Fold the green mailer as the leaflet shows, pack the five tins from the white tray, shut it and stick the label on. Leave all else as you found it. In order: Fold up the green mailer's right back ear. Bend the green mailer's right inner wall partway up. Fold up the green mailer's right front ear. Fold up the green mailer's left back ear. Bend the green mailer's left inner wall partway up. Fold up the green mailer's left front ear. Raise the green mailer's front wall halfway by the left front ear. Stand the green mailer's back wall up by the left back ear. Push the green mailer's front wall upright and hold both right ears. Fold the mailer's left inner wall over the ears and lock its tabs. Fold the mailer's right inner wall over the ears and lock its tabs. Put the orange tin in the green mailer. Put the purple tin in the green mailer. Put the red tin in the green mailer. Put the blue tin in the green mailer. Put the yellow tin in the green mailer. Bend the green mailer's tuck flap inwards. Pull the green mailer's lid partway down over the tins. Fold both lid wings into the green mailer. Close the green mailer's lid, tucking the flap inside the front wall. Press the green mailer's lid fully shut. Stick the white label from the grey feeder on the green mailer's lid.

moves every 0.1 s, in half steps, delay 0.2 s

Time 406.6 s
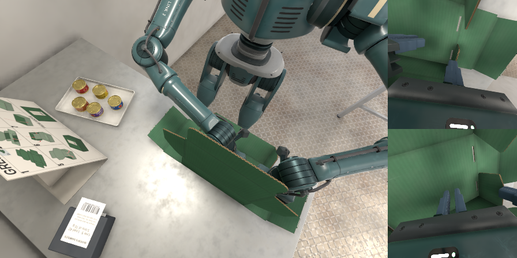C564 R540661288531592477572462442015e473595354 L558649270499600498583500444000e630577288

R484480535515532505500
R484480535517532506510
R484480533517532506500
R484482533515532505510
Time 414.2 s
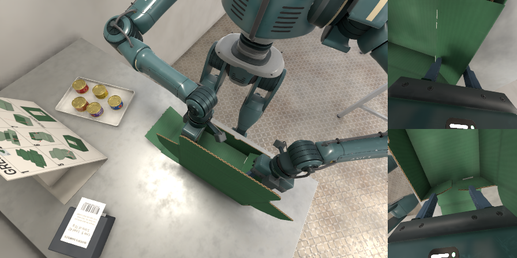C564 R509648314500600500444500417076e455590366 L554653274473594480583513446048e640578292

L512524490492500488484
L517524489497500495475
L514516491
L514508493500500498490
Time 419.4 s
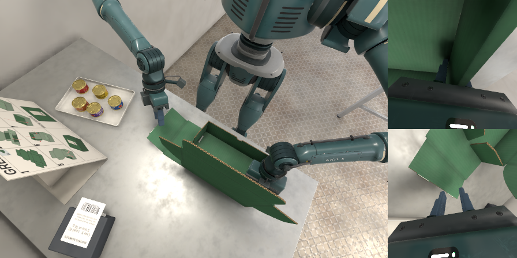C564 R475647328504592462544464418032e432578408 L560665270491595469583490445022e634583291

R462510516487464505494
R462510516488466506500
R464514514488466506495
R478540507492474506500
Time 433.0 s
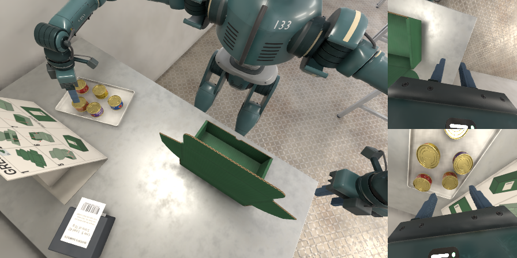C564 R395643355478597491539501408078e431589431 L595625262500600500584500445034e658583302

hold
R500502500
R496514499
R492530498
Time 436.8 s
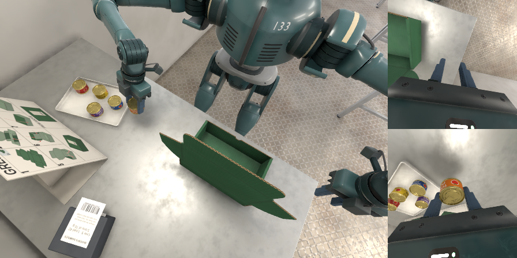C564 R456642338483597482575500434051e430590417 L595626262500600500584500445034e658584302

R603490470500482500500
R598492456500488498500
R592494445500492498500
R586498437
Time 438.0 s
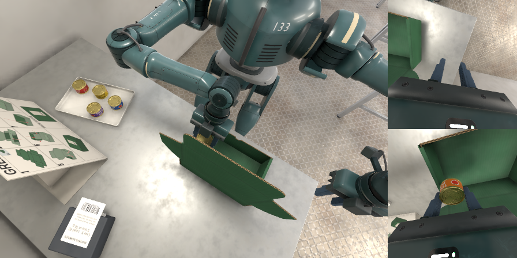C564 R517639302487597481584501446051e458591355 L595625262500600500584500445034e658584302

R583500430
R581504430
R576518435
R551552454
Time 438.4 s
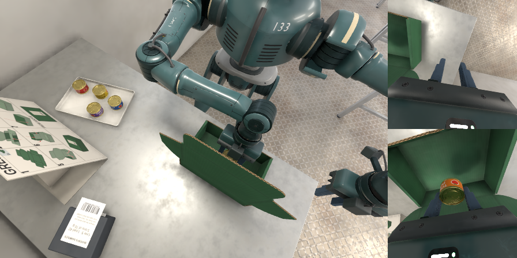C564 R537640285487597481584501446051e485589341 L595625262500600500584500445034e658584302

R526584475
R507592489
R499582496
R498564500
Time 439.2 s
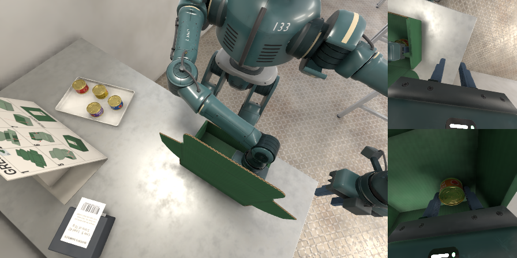C564 R545665279486597480584501446060e497601339 L595625262500600500584500445034e658584302

hold
hold
R500474502
R500444500
R500416500e493462496
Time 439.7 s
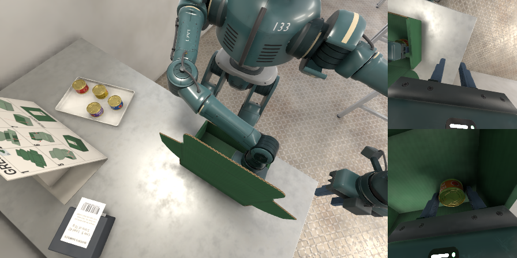C564 R545665279486597480584501446063e497601340 L595625262500600500584500445034e658584302

R495402503e488456497
R475410519e465458502
R454430539
R432462555
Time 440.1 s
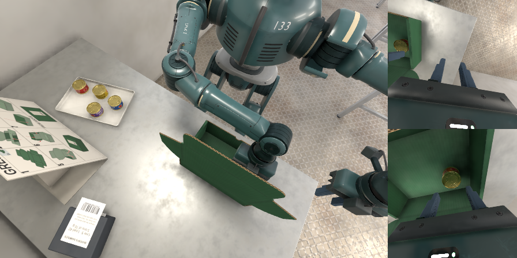C564 R544646280487597480584500446063e495594339 L595625262500600500584500445034e658583302

R420488566
R414500571
R414502571
R414502571
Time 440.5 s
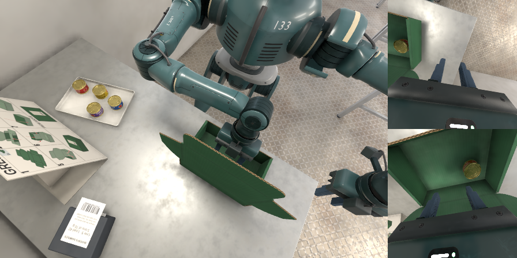C564 R527639294487597479584500446063e471589346 L595626262500600500584500445034e658583302

R414502573e414508565
R414502571e418508572
R414502571e425506578
R416504571
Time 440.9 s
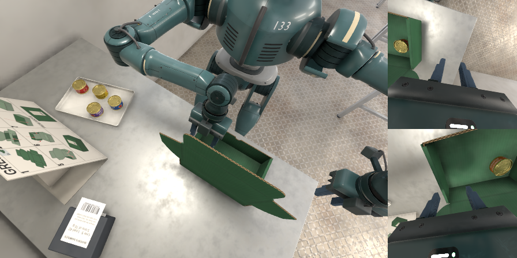C564 R511638307487597479584500446063e457590356 L595626262500600500584500445034e658583302

R416504571
R414502571
R413502567
R410502556502502500500
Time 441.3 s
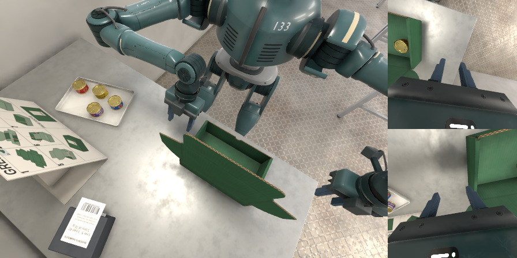C564 R492639323487597479584500446063e441591376 L595625262500600500584500445034e658584302

R404504544502504500503
R398506535500506500500
R396506526500508500500
R393506521500508500500
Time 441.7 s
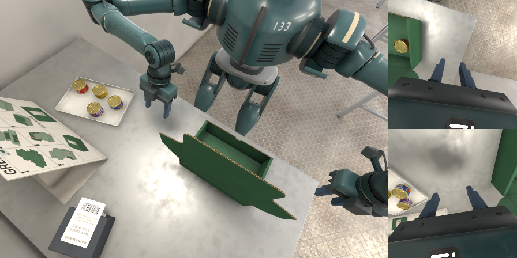C564 R469639335487597480583500444066e430591406 L595625262500600500584500445034e658584302

R393506519500506502504
R393508521500506502500e503488562
R395508520500508500500
R393506519500508500500
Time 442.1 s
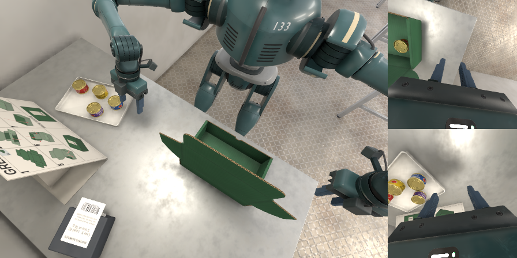C564 R448641340485597481580500441070e430590419 L595625262500600500584500445034e658584302

R393506521500508500505
R393506521500508502500
R395506520500506502503
R412504517500506500500
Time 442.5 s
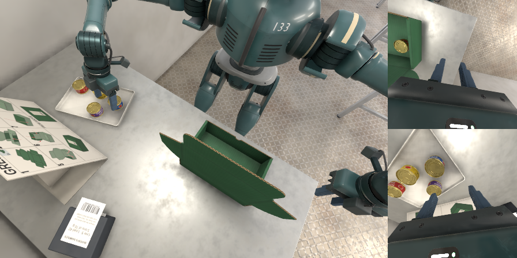C564 R424642345485597482577500436075e431589429 L595625262500600500584500445034e658584302

R434502512
R466502507
R489502502
hold
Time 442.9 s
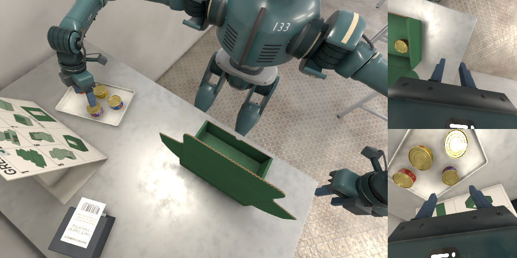C564 R407643348484597482574500433078e431589432 L595625262500600500584500445034e658584302

hold
R502500500
hold
R500508500
R500522500
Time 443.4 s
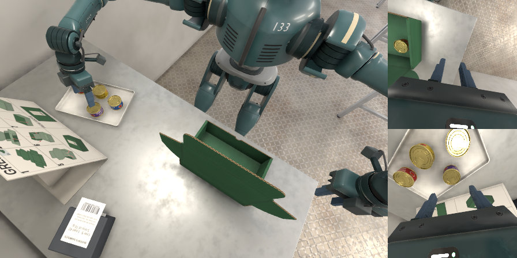C564 R407643348484597482575500433078e431589432 L595625262500600500584500445034e658584302

R500540498
R500554498
R500560498500502500500
R500558500
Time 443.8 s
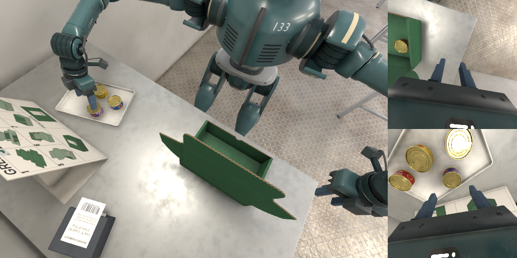C564 R407651348484597482575500433078e431591431 L595625262500600500584500445034e658584302

R500550500500500500492
R500540500
R500528500
hold
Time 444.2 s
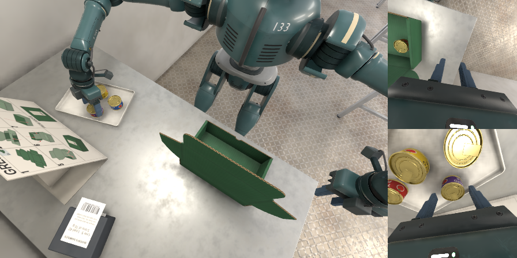C564 R407661348484597483574500433071e431593430 L595625262500600500584500445034e658584302

hold
hold
R500500500500500500472
hold
hold
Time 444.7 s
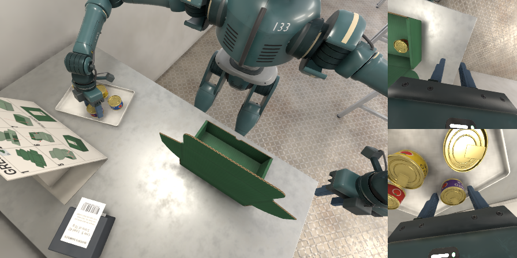C564 R407664348484597483574500433070e431594430 L595625262500600500584500445034e658584302

hold
hold
hold
hold
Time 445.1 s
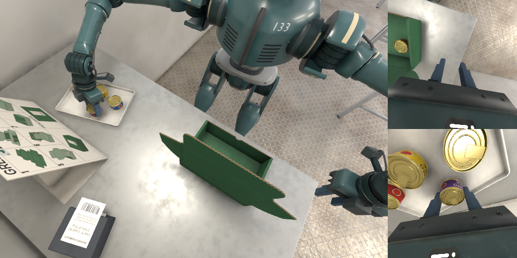C564 R407664348484597482574500433051e431594430 L595625262500600500584500445034e658584302

hold
R500474500
R504446501
R525428497500498502500
R551428493
R576448490500496500500
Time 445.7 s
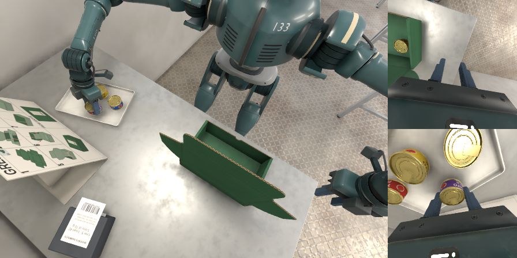C564 R408656348484597482574500433051e431592431 L595625262500600500584500445034e658584302

R597472487500494498500
R603484486500492498500
R606484485500492500500
R605486487500494500500e494498470
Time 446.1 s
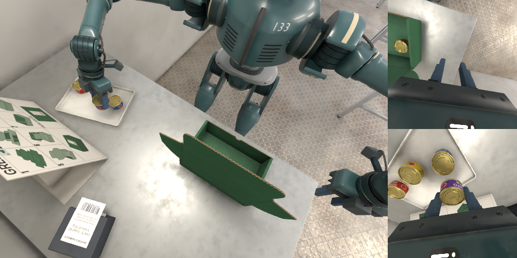C564 R425647346484597482577500436051e431591430 L595625262500600500584500445034e658584302

R607486487500494500500e493492459
R603486486502492498500e493496449
R603486486502492498500
R605486487500494500500
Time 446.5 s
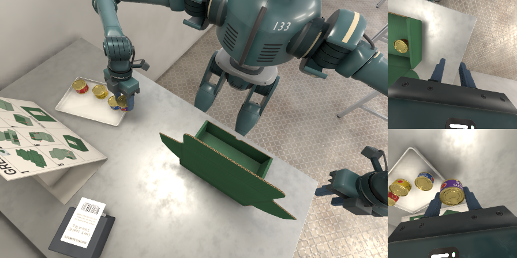C564 R446644343484597481579501439051e430590424 L595625262500600500584500445034e658584302

R605486487500494500500
R604486484500494498500
R601488480500494498500
R598492467500496500500
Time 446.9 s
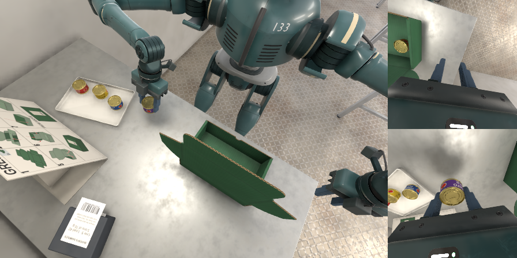C564 R472640339486597481583501444051e431591403 L595625262500600500584500445034e658584302

R596496454
R594498447500498500500
R590500444e559492394
R588500444e565494404
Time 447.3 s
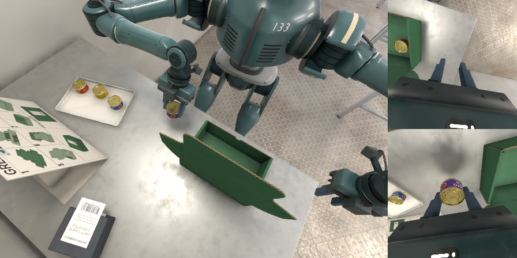C564 R491639332486597481584501446051e436592384 L595625262500600500584500445034e658584302

R591498442
R591498440
R589500442
R591500442
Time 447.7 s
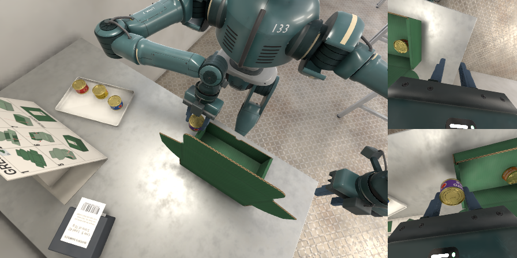C564 R511639320486597481584501446051e451591362 L595625262500600500584500445034e658585301

R591500442
R591500440
R591502440
R591508442
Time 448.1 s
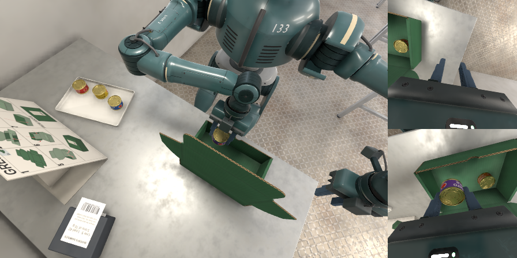C564 R531639307486597481584502446051e470590347 L595625262500600500584500445034e658585301

R584520447
R555554463
R525584481
R506590493
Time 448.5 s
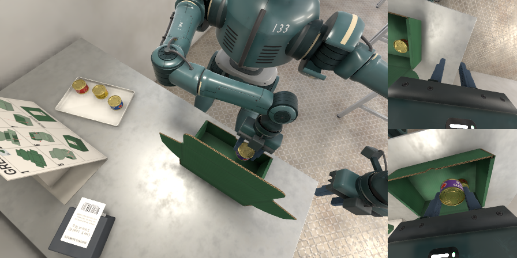C564 R550641295486597481584502446051e491590339 L595625262500600500584500445034e658585301

R500582498
R500562500e500540508
R500544500500500498512e501530506
R498524500
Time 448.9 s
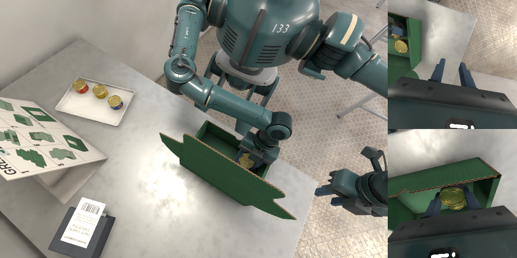C564 R554661292486597480584501446051e496601339 L595625262500600500584500445034e658584302

hold
hold
hold
hold
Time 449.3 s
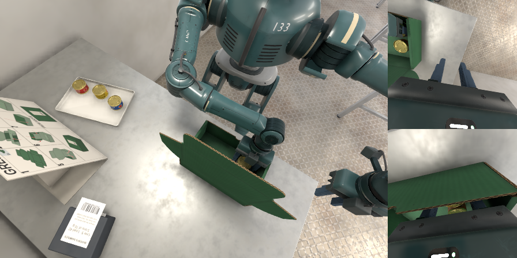C564 R554665292487597480584501446063e496603340 L595626262500600500584500445034e658584302

R500474500
R500446500
R500420500
R495404503
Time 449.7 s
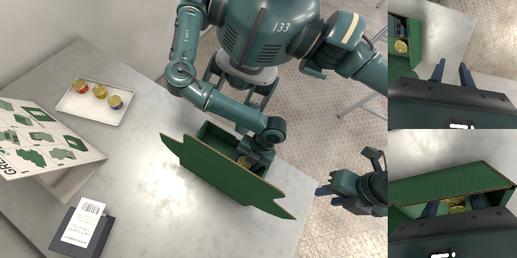C564 R554661292487597480584501446063e495602340 L595625262500600500584500445034e658584302

R477410511
R455426525
R432458538502500498500e424488520
R414486546504500499500e411506529
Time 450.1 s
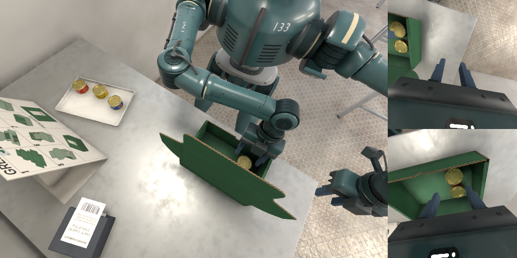C564 R550642294487597480584500446063e492592339 L595625262500600500584500445034e658584302

R404502552504500499500
R406502553504500499500
R406502553504500499500
R406502553504500499500
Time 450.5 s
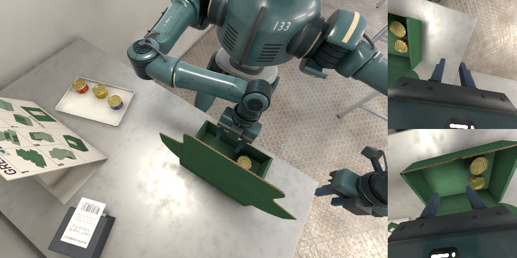C564 R532639304488598482584500446063e473591346 L595625262500600500584500445034e658583302

R407502551505500497500
R407502551
R406502553504500499500
R409500551506500499500
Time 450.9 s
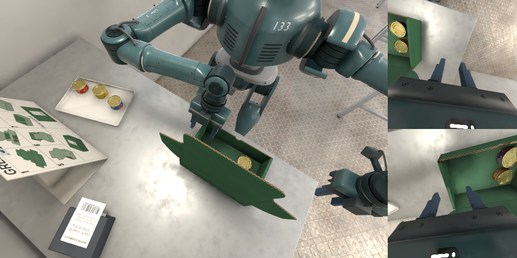C564 R509639317490598484585500447063e449591364 L595625262500600500584500445034e658584302

R409500549
R407500551504502499500
R407502549
R408502547502502498500
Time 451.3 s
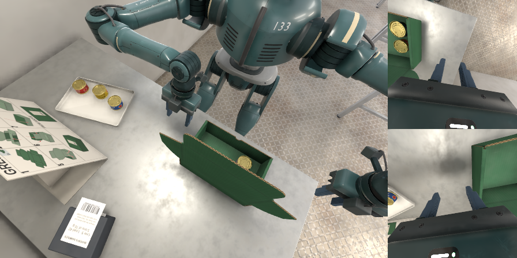C564 R491639327491599487585500447063e439591379 L595625262500600500584500445034e658584302

R408504547502504498500
R406504545502504500503
R404504542502504500500
R404504542500506500500
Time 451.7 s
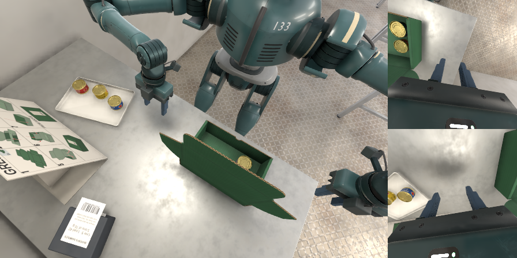C564 R470639338492599489583500445063e431591402 L595625262500600500584500445034e658584302

R404504544500506502500
R404504544500506502503
R403504542
R403504542500504500500
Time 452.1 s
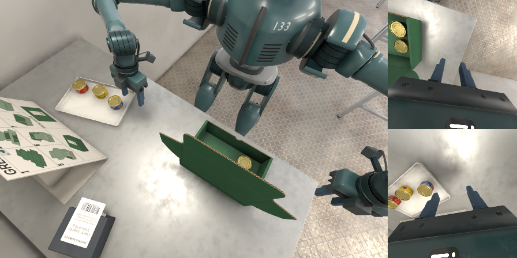C564 R446640349491599489581500441069e431590427 L595625262500600500584500445034e658584302

R402504544500506500500
R404504542500506500504
R404504542502506500500
R404504542
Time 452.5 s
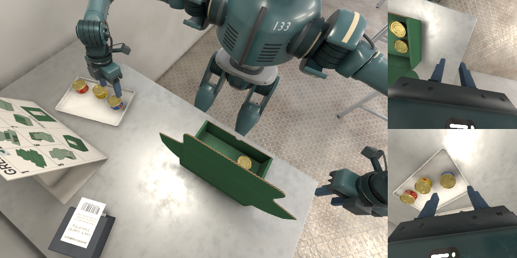C564 R427641358492599489579500439072e433589438 L595625262500600500584500445034e658584302

R402504544500504502500
R402504544500506502503
R404504542500506502500
R407504541500506500500
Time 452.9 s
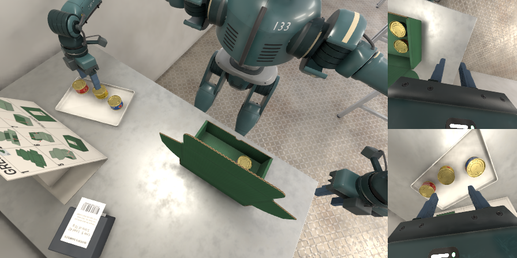C564 R403642369491599490576500436076e435588444 L595625262500600500584500445034e658584302

R420504535500504500500
R441504526
R468502513500502502500
R491500504500502502503
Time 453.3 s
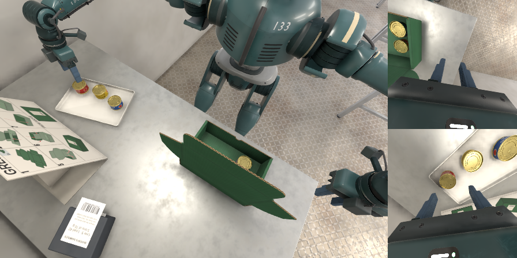C564 R388643376491599490575500433076e435588444 L595625262500600500584500445034e658584302

hold
hold
hold
hold
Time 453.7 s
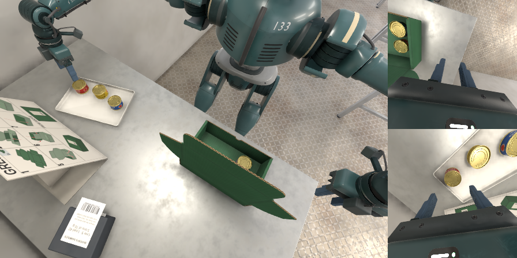C564 R385643377490599490574500433079e435588444 L595625262500600500584500445034e658584302

R500514498
R502532498
R502550500
R502560500
R502560500
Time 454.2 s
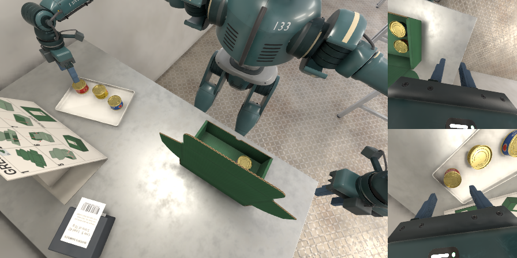C564 R385646377490599490574501433079e435588443 L595625262500600500584500445034e658584302

R500554498500500500491
R500546500
R500534500
R500520500
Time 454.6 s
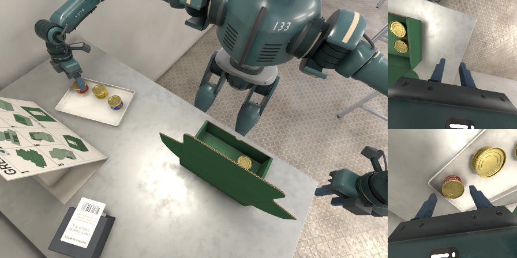C564 R386659377490599490574501433078e434590442 L595625262500600500584500445034e658584302

hold
hold
R500502500500500498472
hold
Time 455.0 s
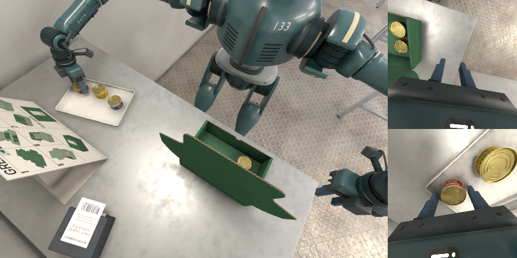C564 R385664377490599490574501433070e434591441 L595625262500600500584500445034e658584302

hold
hold
hold
hold
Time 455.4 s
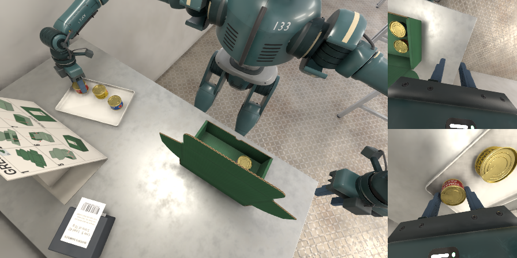C564 R385664377490599491574501433051e434591441 L595625262500600500584500445034e658584302

hold
hold
R500474500
R504448499
R525430491500498500500
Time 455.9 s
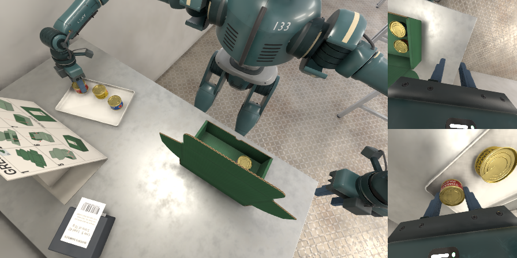C564 R385664377491599491574501433051e434591441 L595625262500600500584500445034e658584302

R546428479500496500500
R571450469500496500500
R589474460500496500500
R598488456500496500500
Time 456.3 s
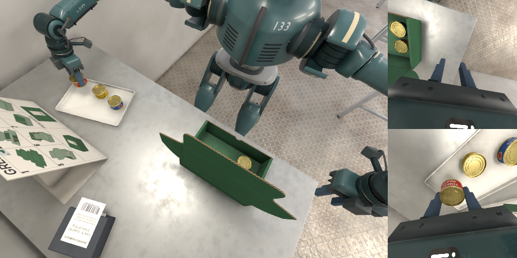C564 R392649374490599490575501434051e435589444 L595625262500600500584500445034e658584302

R598490456500494498500
R598490456500494498500
R598490456500496500500
R596490456500496500500
